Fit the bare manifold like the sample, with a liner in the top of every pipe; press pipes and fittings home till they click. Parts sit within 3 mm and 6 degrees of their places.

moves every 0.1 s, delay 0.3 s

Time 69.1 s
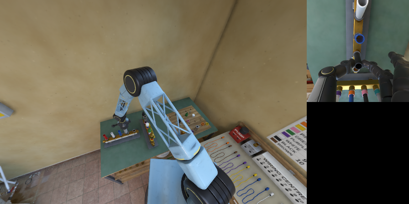C547 R429736377498600506468494595015t500481675i530595676m500519677r470595676e483567346 E503547

Rt500514494m500477491
R501505500t500505499m500492498
R501504500t500499500m500500501
R501503500m500501500
R500501500t500499500
R500498500m500500499
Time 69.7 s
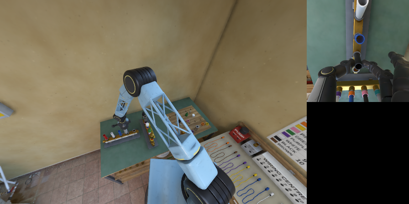C547 R429737377498600506468494595016t500480675i530595676m500520677r470595676e483567346 E503547

R500494500t500498500m500502500
R501483500t500492500i500510495m500508500r500510495
R503469501t500486500i500517491m500511501r500519489
R510457504t500489500i500517490m500508501r500520488
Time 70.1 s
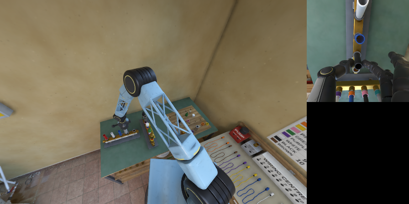C547 R430737377499600505468494595020t500478675i530595676m500521677r470595676e483567346 E503547

R518452508i500516489r500518488e533466496
R528456514t500498500i500514490r500512491e540469500
R537463519i500511492r500508493
R544474521i500506495
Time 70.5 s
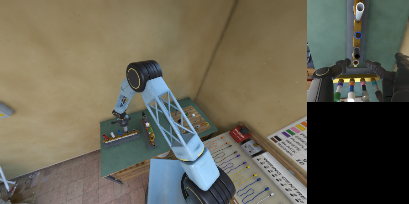C547 R432722378498600506468494595040t500467676i530611667m500531678r470613666e489558343 E503547

R548483524i500502498r500503498
R550492525i500501499
R551498526i500504496
R551503525
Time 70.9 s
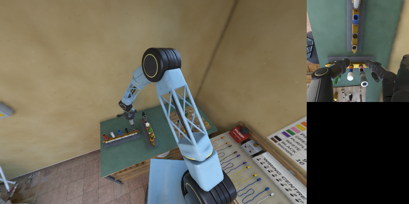C547 R448708386498600506468494595042t500466676i530623659m500531678r470623658e505546343 E503547

R551505525
R551508525i500504496e534506515
R551510525
R550512525
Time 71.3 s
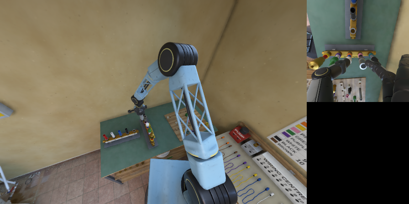C547 R470708396498600505468494595042t500466676i530622659m500531678r470625657e520544347 E503547

R549513525
R548515524
R548516524
R548516524
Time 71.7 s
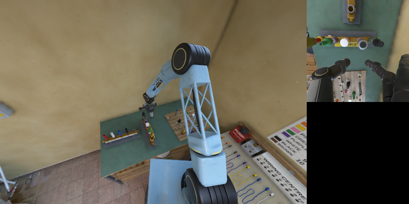C547 R491712407498600505468495595042t500466676i530622660m500531678r470625657e535547353 E503547

R549515524
R549515524
R549516524e535520512
R548516524500500499500e536521511
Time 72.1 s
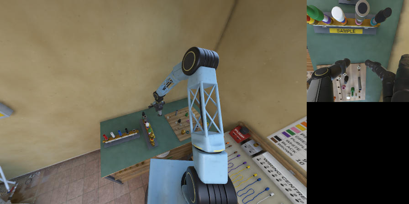C547 R512719417498600505468495595042t500466676i530622660m500531678r470625657e548553359 E503547

R549516524e534521509
R548516524e532521507
R548515524e532522506
R549515524e531524506
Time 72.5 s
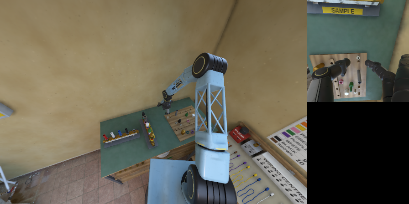C547 R533726428499600504468496595042t500466676i530622660m500531678r470625657e563561364 E503547

R548516524
R545515523
R540513520
R531510515
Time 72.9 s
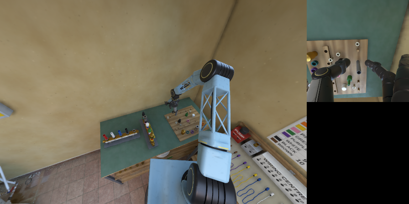C547 R554732438499600504468496595042t500466676i530622660m500531678r470624657e577571367 E503547

R520507510500500500500
R510502505
R503501502
hold
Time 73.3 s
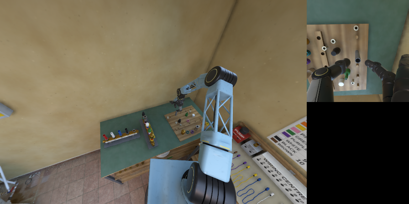C547 R569738446499600504468496595042t500466676i530622660m500531678r470624657e588581368 E503547

hold
hold
R500512500t500503500i500503497m500497500
R500524500t500504500m500495500
R499528500t500504500
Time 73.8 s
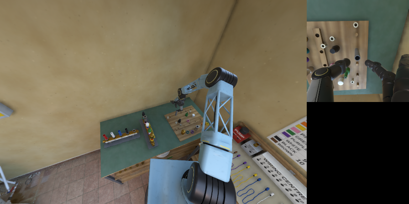C547 R571738446499600504468496595042t500466676i530622660m500531678r470624657e589582368 E503547

R499522501t500504500m500495500
R500511500t500504500m500495500
Rt500504500
Rt500504500m500495500
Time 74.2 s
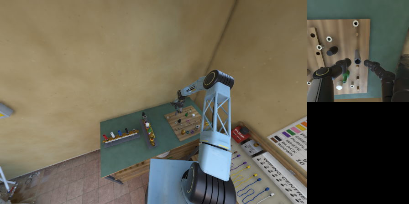C547 R571746446498600504468496595035t500469675i530621660m500527678r470624657e589588370 E503547

R500500500t500504500m500495500
Rt500504500
Rt500504500m500495500
Rt500504500m500499500
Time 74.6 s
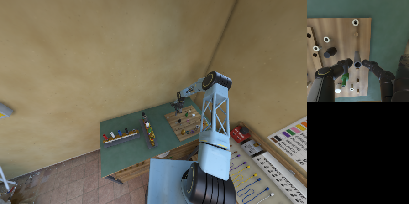C547 R571749447499600504468496595026t500473675i530621660m500522678r470624657e588590372 E503547

Rt500505498i500502498m500489496r500499501
Rt500513495i500499501m500478490r500495504
Rt500519492i500495504m500469484r500492507
Ri500493506m500471485r500492506
